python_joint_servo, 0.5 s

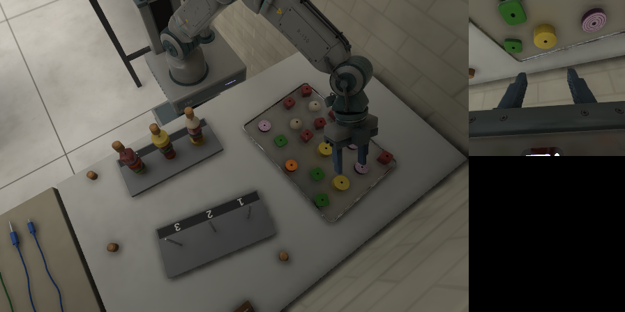R joints -23 33 -9 73 -17 42 37, 747 154 115, 59 -11 -80, 18 98 0, 58. Torso joints 353. Base. Camera 804 -213 712, -35 20 -92, 51 86 -1
arm.servo_j([-0.409, 0.573, -0.162, 1.281, -0.291, 0.731, 0.640])
arm.gripper.move(0.058)
torso.move(0.353)
base.move(0.000, 0.000, 0.000)

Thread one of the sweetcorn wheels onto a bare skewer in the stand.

arm.servo_j([-0.398, 0.686, -0.177, 1.314, -0.297, 0.581, 0.667])
